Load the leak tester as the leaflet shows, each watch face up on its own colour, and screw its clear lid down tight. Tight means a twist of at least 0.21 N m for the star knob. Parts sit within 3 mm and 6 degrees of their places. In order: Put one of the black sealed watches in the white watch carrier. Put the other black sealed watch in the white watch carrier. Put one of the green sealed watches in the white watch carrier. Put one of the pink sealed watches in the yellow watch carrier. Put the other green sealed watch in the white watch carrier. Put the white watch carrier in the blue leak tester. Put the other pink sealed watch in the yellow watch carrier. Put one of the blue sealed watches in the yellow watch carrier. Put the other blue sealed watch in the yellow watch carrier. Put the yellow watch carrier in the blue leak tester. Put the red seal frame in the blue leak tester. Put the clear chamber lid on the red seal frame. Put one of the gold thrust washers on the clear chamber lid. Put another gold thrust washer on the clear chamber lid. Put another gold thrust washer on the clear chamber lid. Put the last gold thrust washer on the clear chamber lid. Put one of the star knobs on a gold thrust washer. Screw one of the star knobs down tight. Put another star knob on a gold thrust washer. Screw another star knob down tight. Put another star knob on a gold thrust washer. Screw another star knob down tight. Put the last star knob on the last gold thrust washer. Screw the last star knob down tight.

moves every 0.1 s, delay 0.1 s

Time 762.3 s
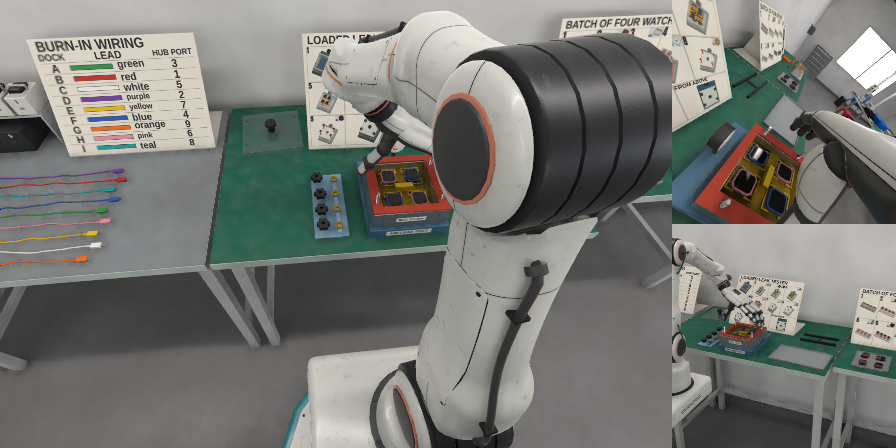C553 R545637391503600499600497509136t521460661i530672660m506672661r482673656l459669628e534533291 E494554

R498492501500499500500t501502501i500499501m500499501r500498502l501499501
R495485503500497500500t501508504i500494506m500493506r500492506l501494506
R490482505500493500500t500513507i500489509m500488509r500487510l501489510
R485484506500488501500t500512507i500487509m500488509r500488509l500488510
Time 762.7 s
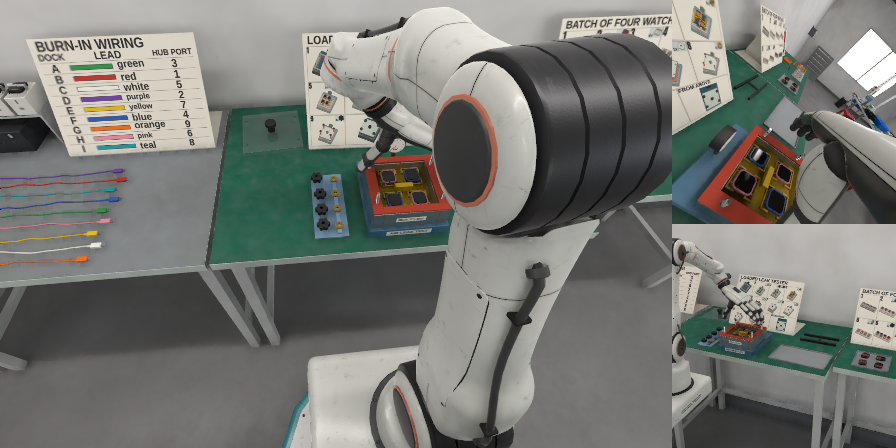C553 R544634392503600499599497511136t521463663i530670662m506670663r482670659l460667630e534533290 E494554

R477484508500483501500t500507504i500487509m500488508r500488508l500487509
R472485510500479501500t500502501i500488507m500489507r500488507l500489508
R465487511500477501500t500501501i500488506m500488505r500488505l500490507
R461489511501475501500t500505504i500487504m500488503r500488502l501490506
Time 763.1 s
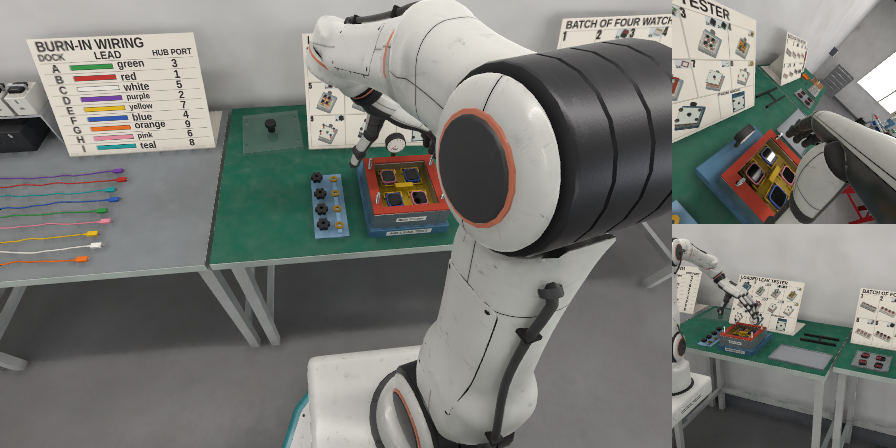C553 R535627395503600499594498535136t521475670i530654674m506654675r482654671l460651643e534532286 E494554

R458492511501475501500t500508505i500490502m500489501r500489500l501492505
R456494511501474502500t500512505i500491500m500489500r500489500l500492504
R456497514500475502500t500515504i500490500m500488500r500488500l500491504
R456499516500475502500i500488500m500488500r500488500l500494503
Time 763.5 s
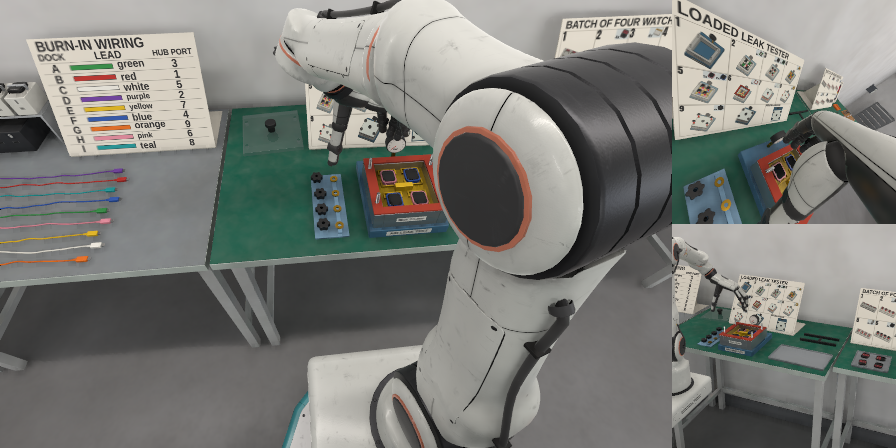C553 R514623402503600500570498571131t521485675i530637678m506637678r482636673l460637651e532531284 E494554

R453502520501474502500t500509500i500487500m500488500r500488500l501492503
R453504524501475502500t500510500i500488500m500488500r500488500l500489502
R453506529500475503500t500510500i500488500m500488500r500488500l500488501
R453508534500475503500t500512500i500488500m500488500r500488500l500489500
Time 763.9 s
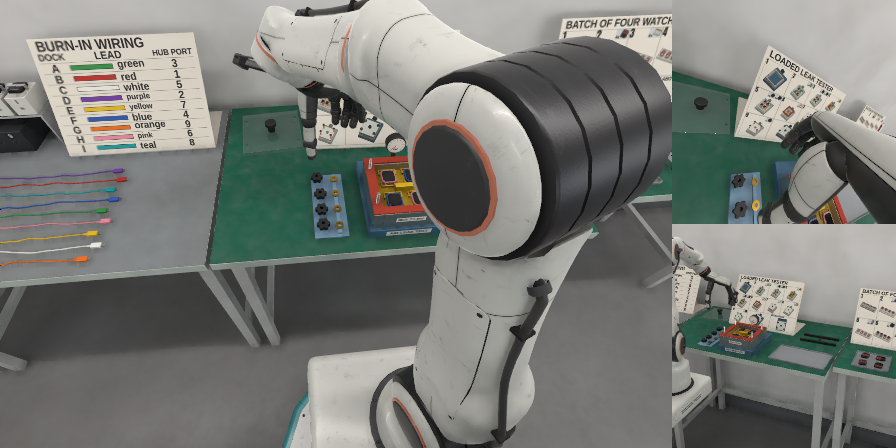C553 R496624410503600500543499590103t521498677i530623678m506623678r482622673l461626655e529533288 E494554

R456510539501476503500t500511500i500488500m500488500r500488500l500490500
R457513543501476503500t500511500i500488500m500488500r500488500l500489500
R460515546501478503500t500511500i500488500m500488500r500490500l500489500
R464516547502480503500t500511500i500495500m500495500r500495500l500496500
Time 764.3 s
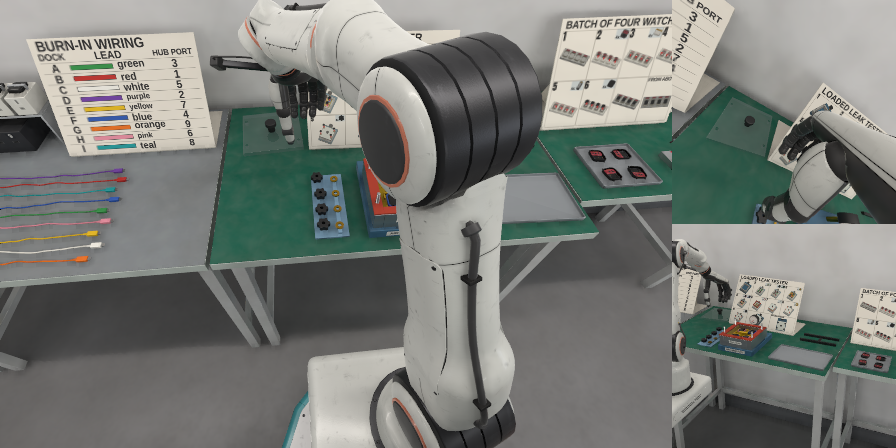C553 R476629426502600499506501600073t521512677i530607678m506607678r482606673l461610655e522539303 E494554

R468518548502481503500t500511500i500496500m500496500r500497500l500496500
R471520549501482503500t500512500
R475523545501485503500t500502500m500499500
R480524541502489503500t501509498i499494499m500497499
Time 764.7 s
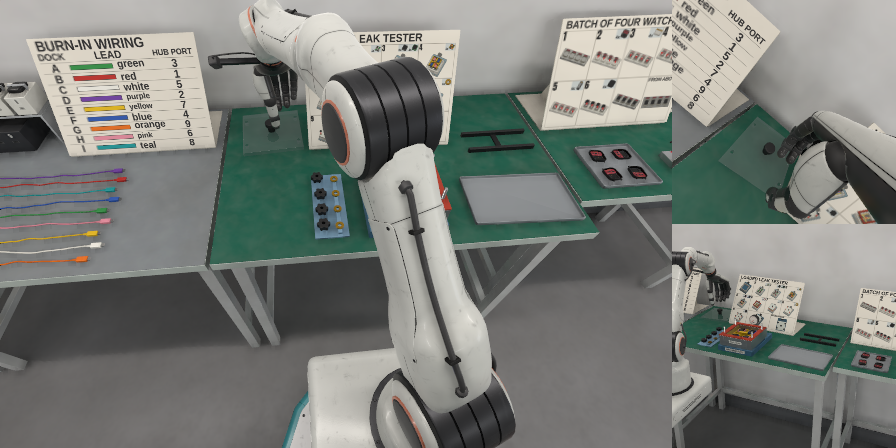C554 R461637447502600498477502597052t521526677i530599678m506600678r482600673l461603655e514555323 E494554

R485524532502493503500t500504500i499500500m499500500
R491523524502497502500t500507499i500498500m500499500
R496520514t501513498i500495499m500497500
R499514506t500501500i500501500m500500501
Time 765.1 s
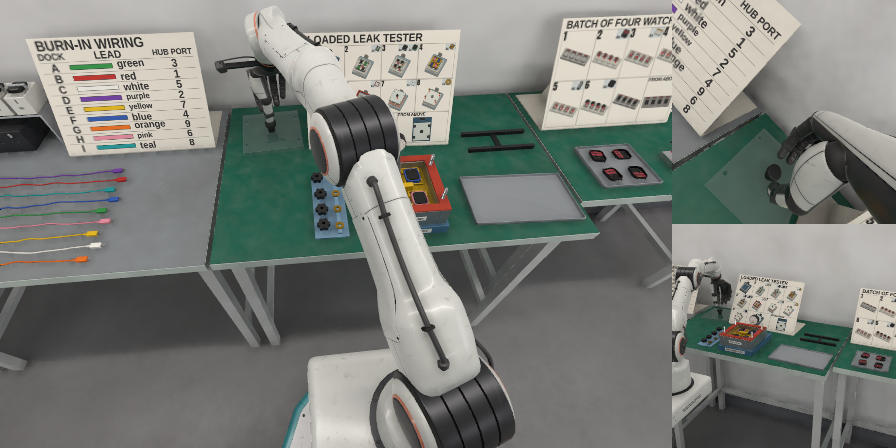C554 R453647461501600498465502594044t521533676i529597678m506599678r482600673l461603655e510574337 E494554

R500507502i500504500m500502500
R501502501501500501500
Rt500497501m500501500
hold
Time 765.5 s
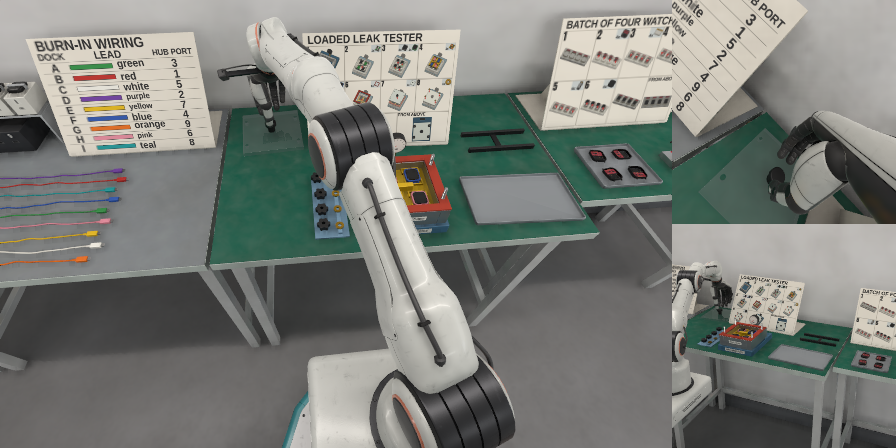C554 R452651463500600499465501594043t521535676i530599678m506599678r482600673l461603655e509576339 E494554

hold
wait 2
R502498499
hold
hold
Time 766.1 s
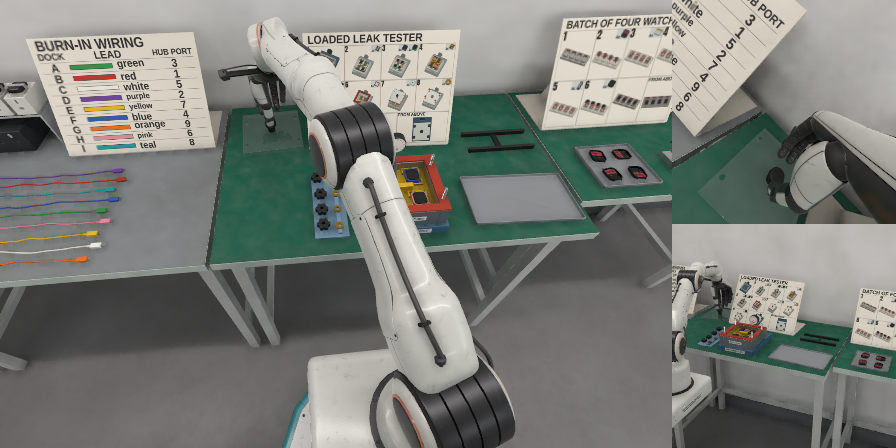C554 R453651463500600500465500594044t521533677i530599678m506599678r482600673l461603655e509576339 E494554

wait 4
R502504498
R503509497500501500500
R503510498
R502508499
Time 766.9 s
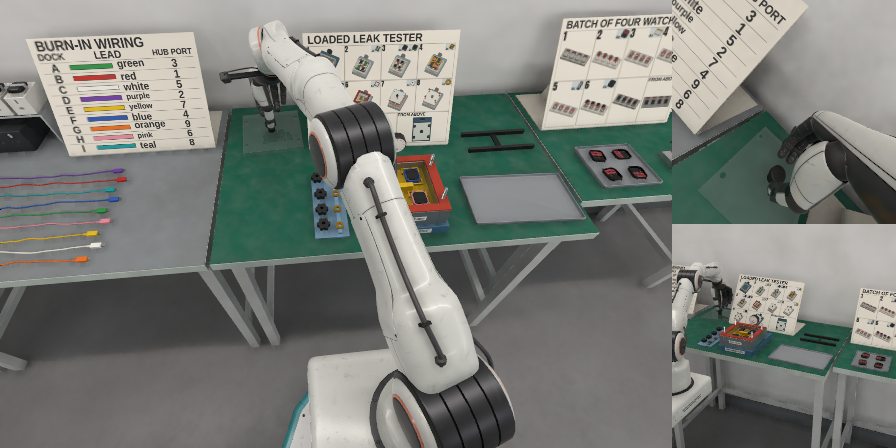C554 R453653462500600499466500594044t521534677i530599678m506599678r482600673l461603655e510576338 E494554

R501506499
R501504498
R501500499501500500500
hold
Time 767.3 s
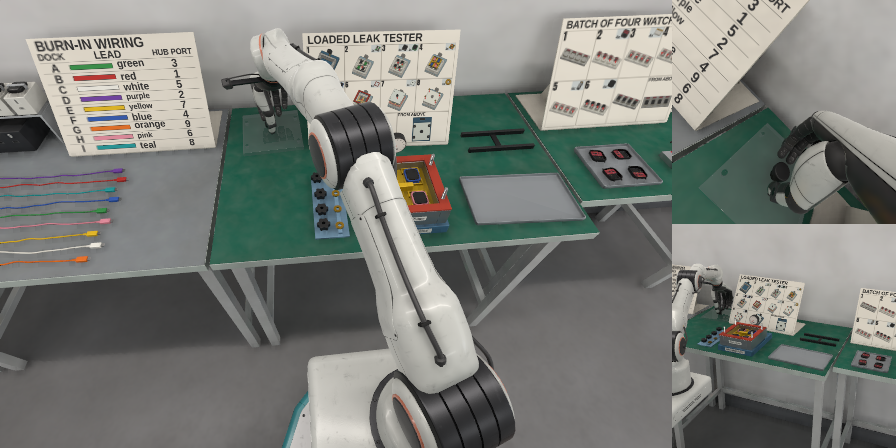C554 R453657462500600500466500594044t521533677i530599678m506599678r482600673l461603655e509576338 E494554

R501498499
hold
Rt500504500i500499501m500497500r500497500l500498500
R501499499t500506500i500497501m500495500r500495500l500495500
Rt500506500i500496500m500495500r500495500
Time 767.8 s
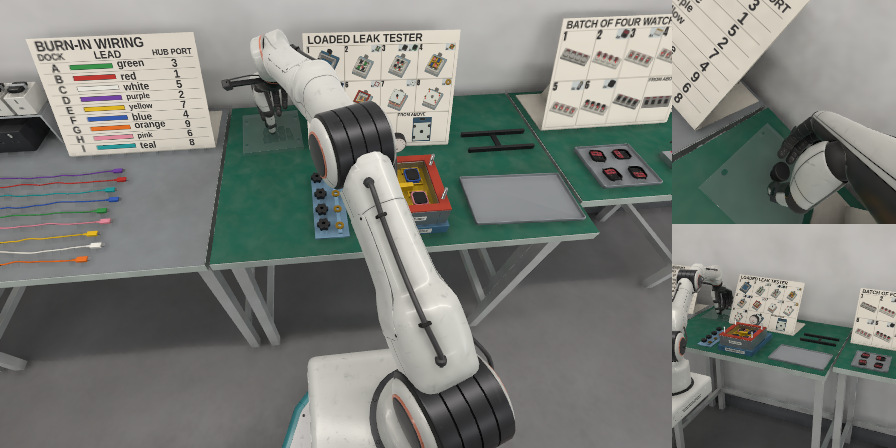C554 R453657462500600500466500594043t521534677i530599678m506599678r482599673l461602655e509575338 E494554

Rt500505500i500493500m500495500r500495500l500495500
Rt500501500i500494500m500495500r500495500l500495500
Rt500499500i500494500m500495500r500495500l500495500
Ri500494500m500495500r500495500l500494500
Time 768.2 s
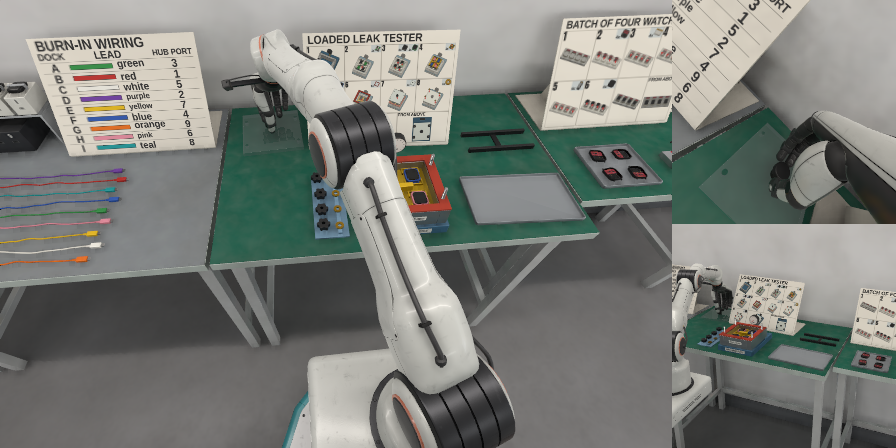C554 R453657462500600500466500594031t522539677i530592678m506592678r483592673l461596655e509575338 E494554

Ri500494500m500495500r500495500l500494500
Ri500498500m500495500r500495500l500494500
Rt500507498i500496498m500499499r500494500l500495500
Rt501518496i500491497m500497498r500496500
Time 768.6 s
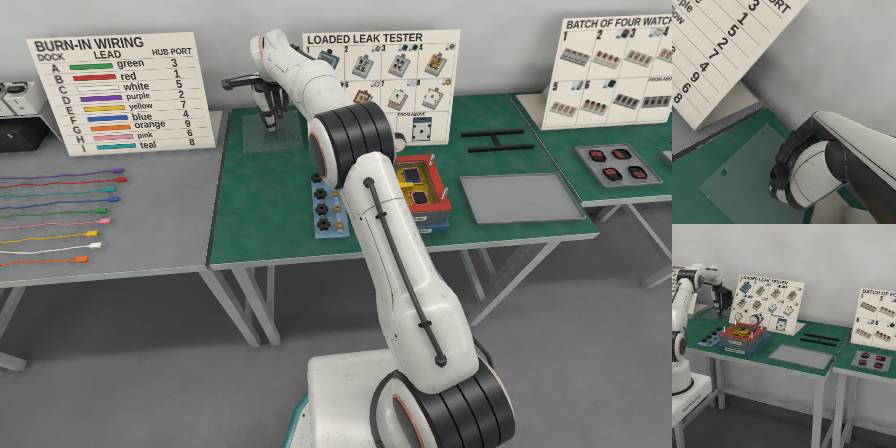C554 R453657462500600500466500594028t521538677i530587679m506587679r483586673l461588655e509576338 E494554

Rt502527492i499486495m500494496
Rt502523493i499487496
Rt502524493i499485495m501492497r500499500l500499500
Rt502525493
Rt503526492i499484495
hold
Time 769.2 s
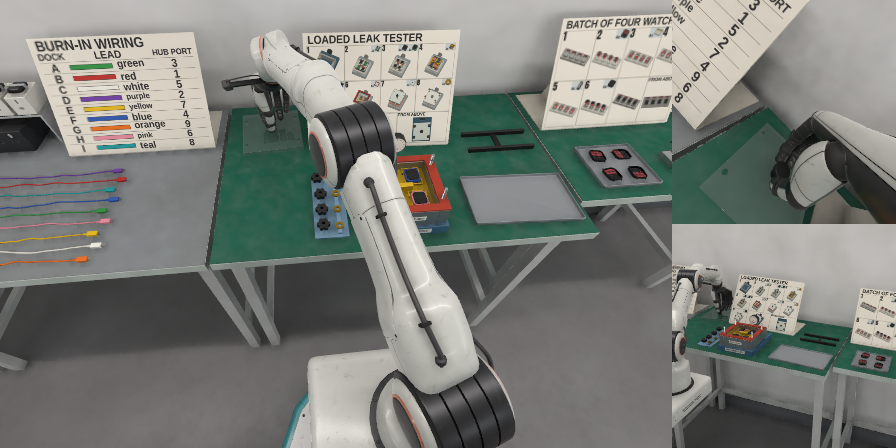C554 R453657462500600500466500594024t521542676i530587678m506587678r483581673l460584655e509575338 E494554

hold
R501495499
R501492499
R501486500
R501482500
R501481500
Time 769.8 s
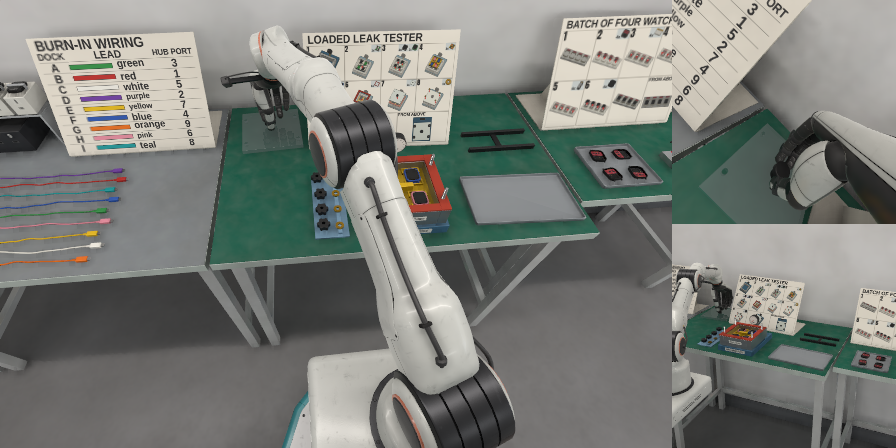C554 R454654462500600500466500594024t522542676i530587678m506587678r483581673l460584655e510575338 E494554

R501484499
R501489499
hold
hold
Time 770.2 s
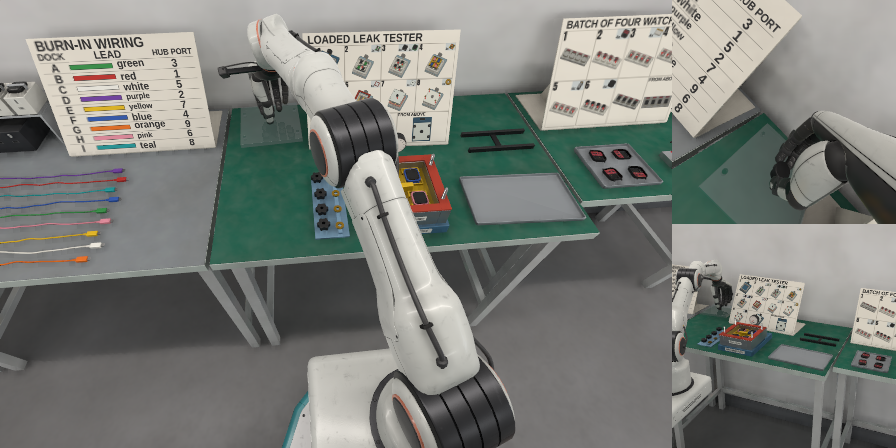C554 R454649462500600500466500594024t522542676i530587678m506587678r483581673l460584655e510574337 E494554

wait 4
R501489498
R501480495
R501469489
R502465481
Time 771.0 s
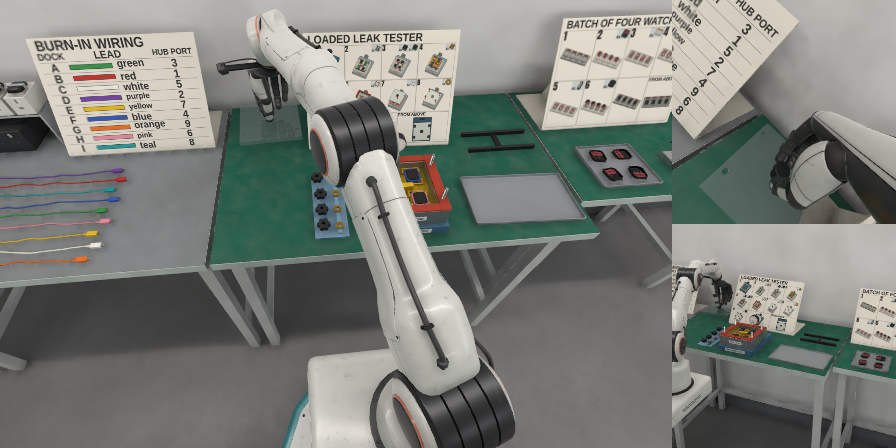C554 R454644461500600500466500594024t522542676i530587678m506587678r483581673l460584655e511570335 E494554

R504460470
R506459459499501500500
R510462451
R514468449
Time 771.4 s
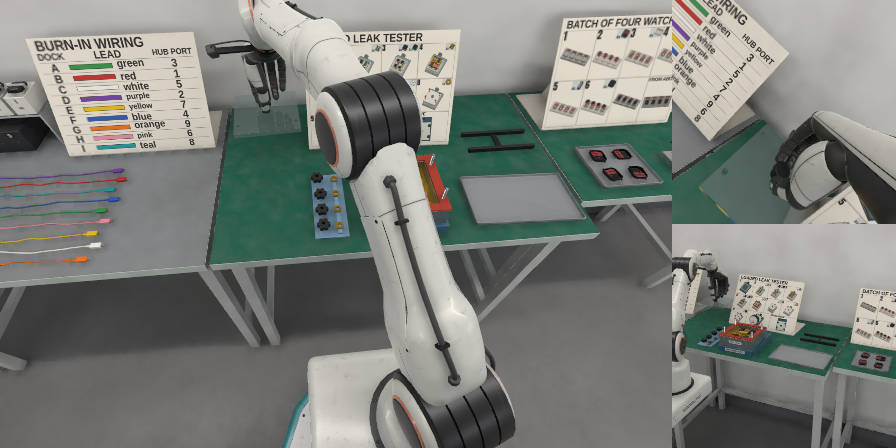C554 R455630450499600501467499594024t522542676i530587678m506587678r483581673l460584655e514557325 E494554

R520473447
R525475445499501499500
R531478445
R537481446498501500500
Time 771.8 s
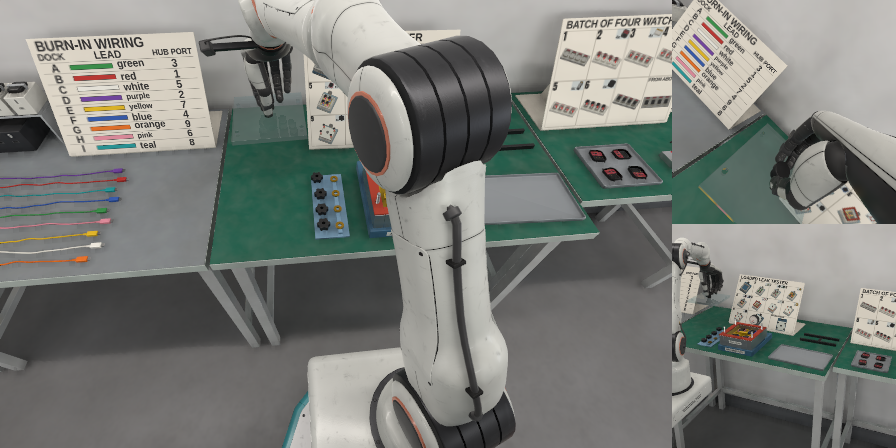C554 R462618427499600502468498595024t522542676i530587678m506587678r483581673l460584655e523539303 E494554

R544485449
R551489453
R555492460498501499500
R560495465
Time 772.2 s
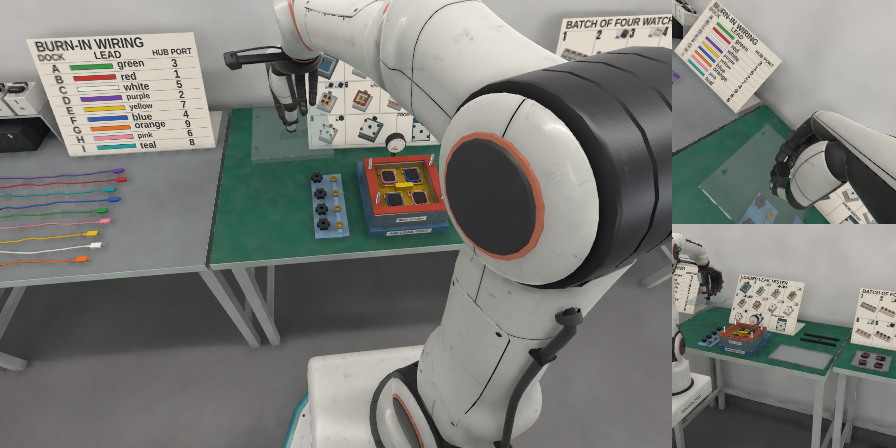C553 R480612405498600503469497595024t522542676i530587678m506587678r483581673l460584655e535530279 E494554

R564498471
R565501478
R567505484498501499500i499483494m500491496
R567508490
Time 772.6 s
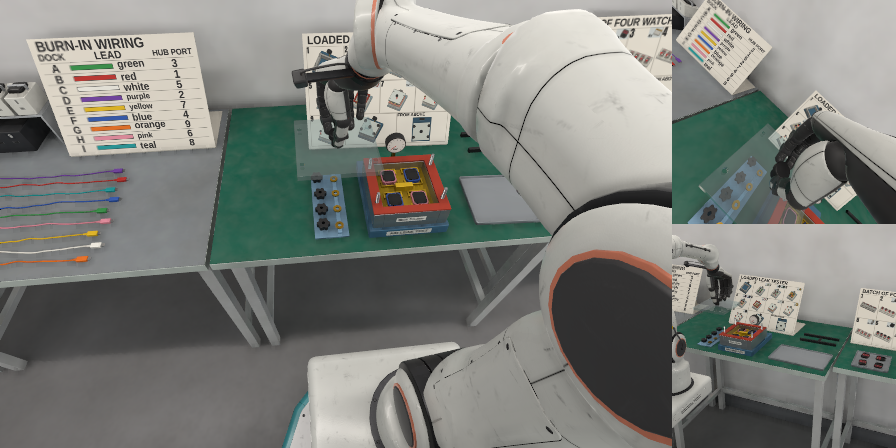C553 R507612393498600502470497595024t522542676i530587678m506587678r483581673l460584655e541530261 E494554

R564511495498501499500
R558513500
R548515503499501499500
R536518504
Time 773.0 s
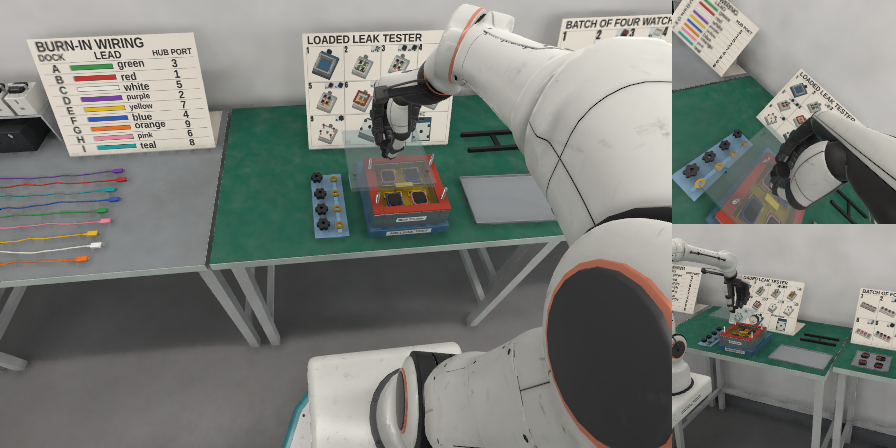C553 R534617390498600501471498596023t522542676i530587678m505587678r483581673l460584655e539530259 E494554

R522518503
R510515501
R503508500
hold
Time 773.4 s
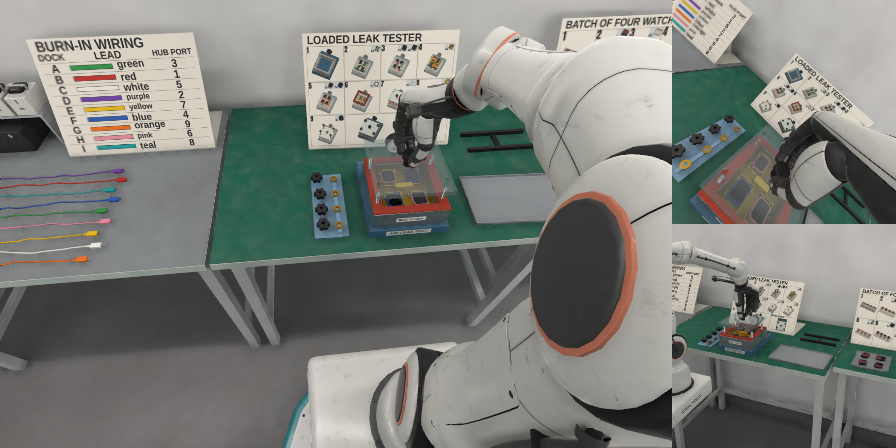C553 R545625391498600501471499596023t522542676i530587678m505587678r483581673l460584655e539529264 E494554

R500499499
R500498499
hold
hold
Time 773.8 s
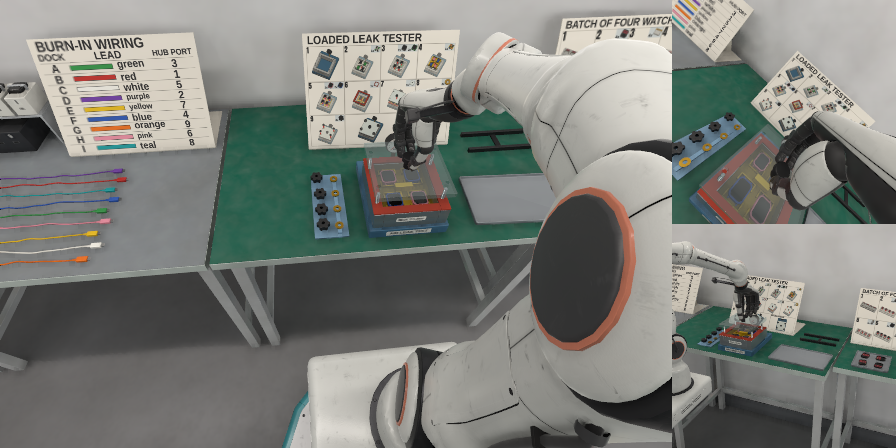C553 R545626391499600501472499596023t522542676i530587678m505587678r483581673l460584655e539529264 E494554

hold
R499499500
hold
hold
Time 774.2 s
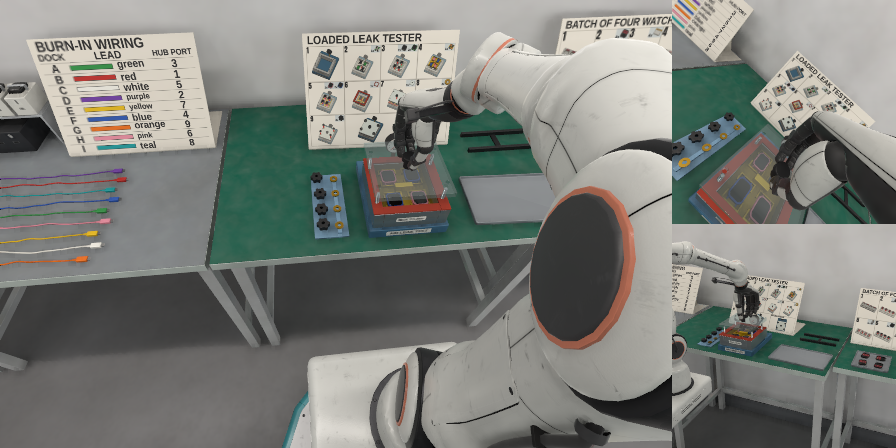C553 R545626391499600501472499596023t522542676i530587678m505587678r483581673l460584655e539529265 E494554

hold
hold
hold
hold
R501499498
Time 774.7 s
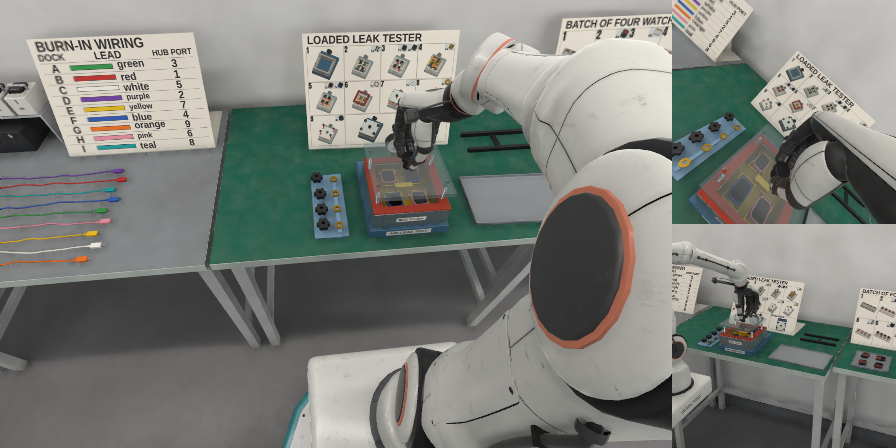C553 R545626391499600501472499596023t522542676i530587678m505587678r483581673l460584655e539529265 E494554

R502500497501500500500t501525492m501491496
R502501497502500500500
R501502498
R500503499
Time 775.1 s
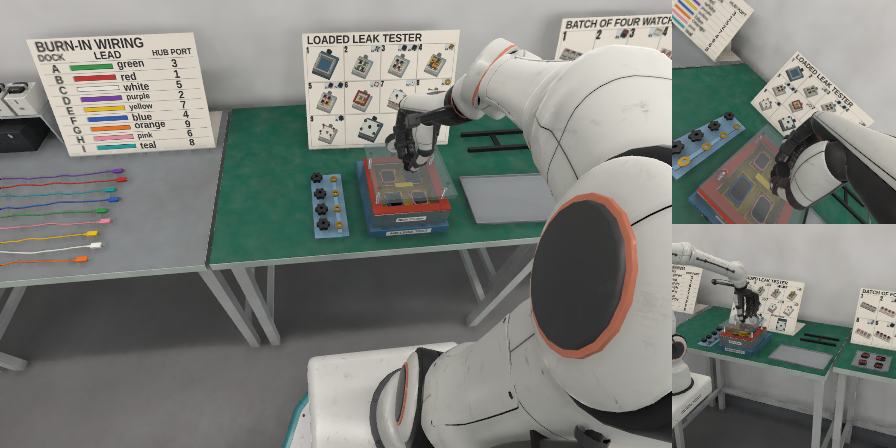C553 R545627391499600502472498596023t521542676i530587678m505587678r483581673l460584655e539529264 E494554

R500504499
R500504499
R501504499
R500504499
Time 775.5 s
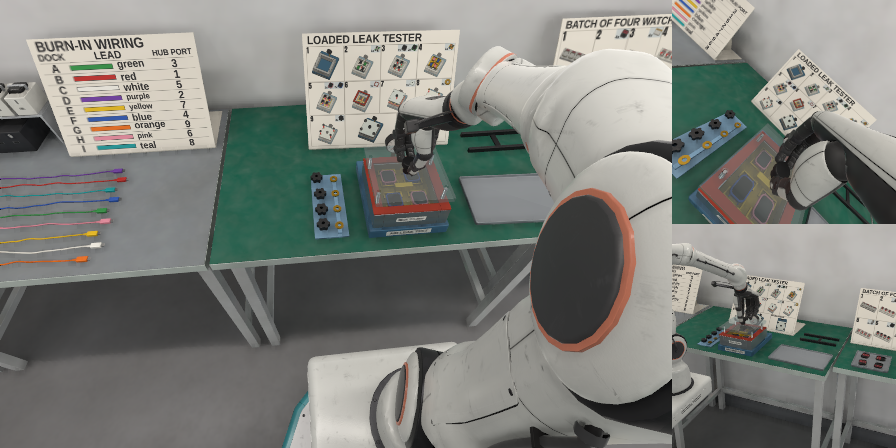C553 R545629391499600502472498596023t521542676i530587678m505587678r483581673l460584655e539529264 E494554

R500504499
R500503499
R501503499
R500504499
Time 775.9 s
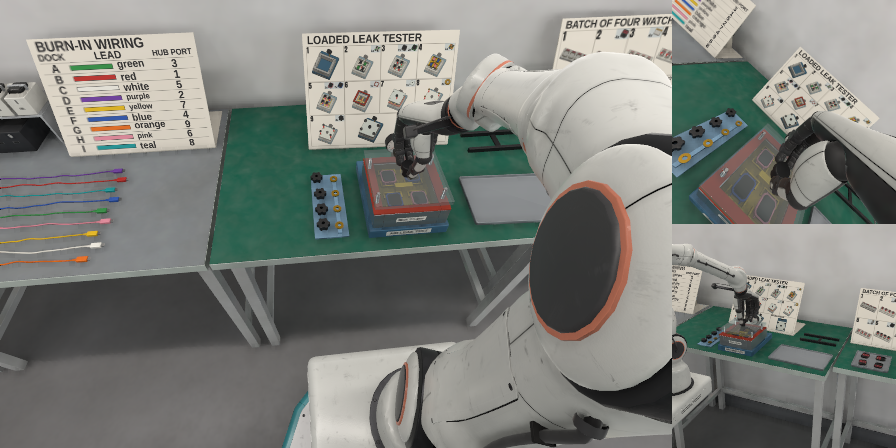C553 R545632391499600502472498596023t521542676i530587678m505587678r483581673l460584655e539529265 E494554

R500504500
R500503500500499500500
R500503499
R500503499
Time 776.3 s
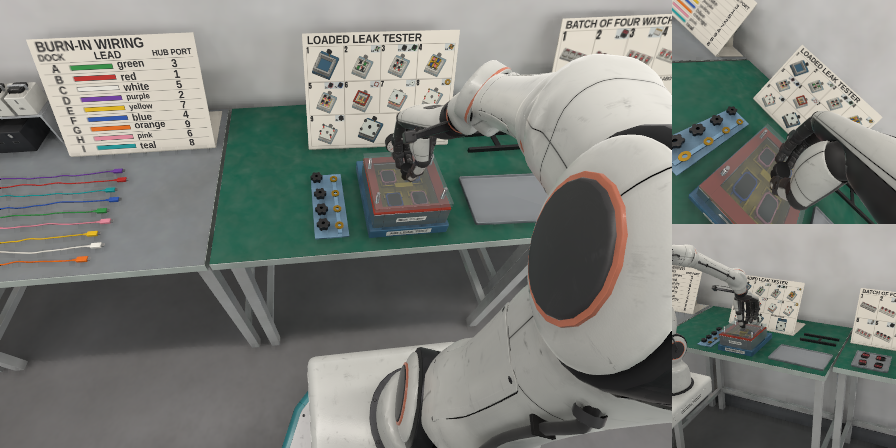C553 R545634391499600502471498596023t521542676i530587678m505587678r483581673l460584655e539529266 E494554

hold
hold
hold
R500500499t501516496i499489497m501494498
Rt500504499i500497499m500498499
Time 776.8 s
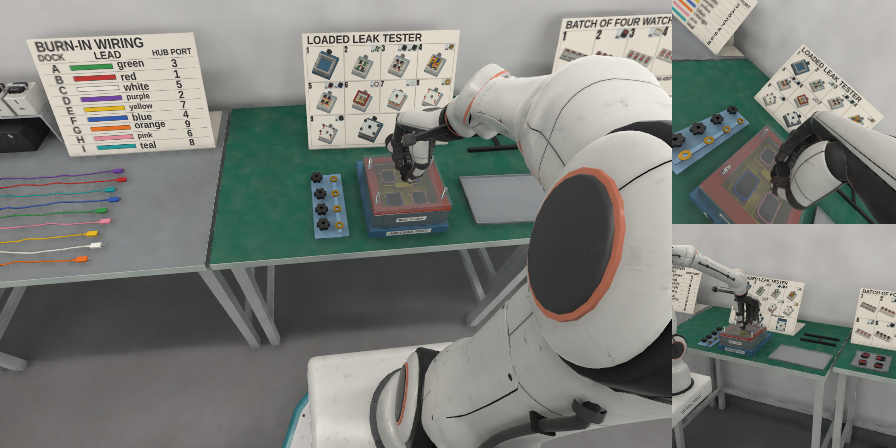C553 R545635391499600502471498596023t521542676i530587678m505587678r483581673l460584655e540529267 E494554

Rt500499500i500501500m500501500r500501500l500501500
Rt500499500i500501500m500501500r500502500l500502500
Rt500498500i500502500m500502500r500503500l500503500
Rt500498500i500502500m500502500r500503500l500503500
Rt500494500i500509500m500508500r500509500l500509500
